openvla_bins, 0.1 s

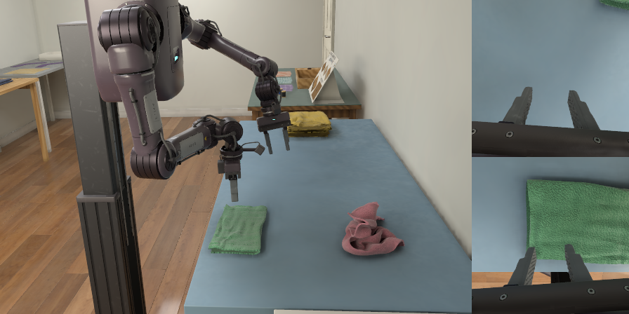R -4 117 1465, 6 95 31, 1 31 -95, 40. L 150 -29 1645, 21 97 16, -98 21 -1, 50. Base. Camera 1446, -4 -94 -33

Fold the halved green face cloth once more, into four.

132 127 136 130 134 132 92 138 127 132 127 127 129 116 128 128 128
